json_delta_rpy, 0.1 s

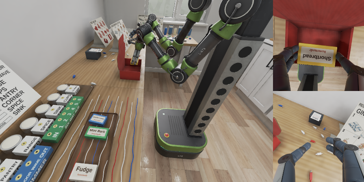R 554 -385 195, 85 3 -53, 26 -90 36, 40, tips 0 -29 146, 12 28 147, -12 28 146. L 499 -75 119, 27 0 -96, -1 -100 0, 95, tips 0 53 145, 12 -58 146, -12 -60 147. Base. Camera 436 817 506, 3 -79 -62, -100 -7 4

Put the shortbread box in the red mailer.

{"left": {"position": {"x": 11.1, "y": -0.1, "z": -12.9}, "rotation": {"roll": -0.2, "pitch": -1.1, "yaw": 0.0}, "grip": 0.63}}
